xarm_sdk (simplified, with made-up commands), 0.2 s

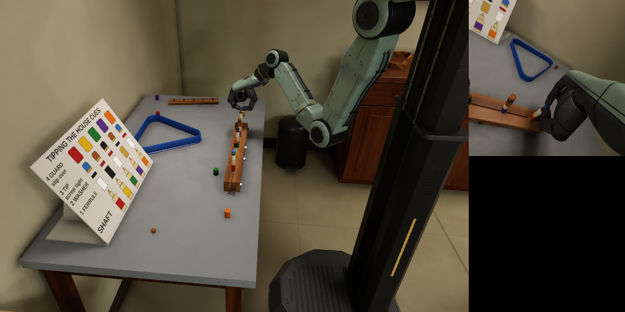R 451 -352 131, 3 -1 -100, 95 -31 3, 1, tips 23 41 129, 25 68 130, 8 54 75, -14 51 67. Base. Camera 389 950 767, 6 -83 -55, -100 -7 1
arm.set_servo_cartesian([450.9, -352.2, 130.9, 178.0, -0.1, 72.2])
arm.set_gripper_position(8)
arm.move_thumb(22.7, 40.7, 128.9)
arm.move_index(24.7, 67.8, 130.4)
arm.move_middle(8.2, 54.0, 75.2)
arm.move_ring(-13.6, 51.4, 66.9)
base.move(0.0, 0.0, 0.0)

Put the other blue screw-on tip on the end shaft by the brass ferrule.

arm.set_servo_cartesian([451.1, -352.4, 131.2, 178.0, 0.0, 72.2])
arm.set_gripper_position(0)
arm.move_thumb(23.9, 45.9, 127.2)
arm.move_index(25.6, 62.9, 127.8)
arm.move_middle(8.2, 53.6, 75.9)
arm.move_ring(-13.5, 51.4, 66.8)
